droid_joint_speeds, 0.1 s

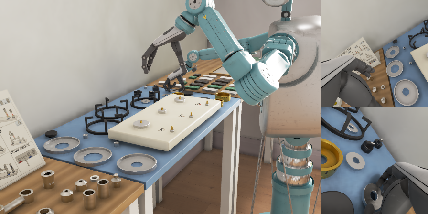R joints 72 40 -69 54 78 -43 -11, 667 -335 2, 0 0 -100, 94 34 0, 27, tips 16 18 107, 16 76 108, 6 44 70. L joints 13 81 42 115 79 -105 29, 389 488 341, 0 0 -100, -97 -25 0, 96, tips 15 12 123, 21 -106 124, 4 -106 125. Torso joints 263. Base. Camera -52 1594 628, 36 -87 -33, -93 -38 -2

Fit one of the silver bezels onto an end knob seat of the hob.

[0.04, 0.05, 0.00, 0.10, -0.03, -0.06, 0.07, 0.87, 0.000, 0.000, 0.000, 0.000, 0.000, 0.000, 0.000, 0.000, -0.017, 0.00, 0.00, 0.00, 0.00, 0.00, 0.00, 0.00, 0.00, 0.000, 0.000, 0.000, 0.000, 0.000, 0.000, 0.000, 0.000, 0.000, 0.000, 0.000, 0.000, 0.00]
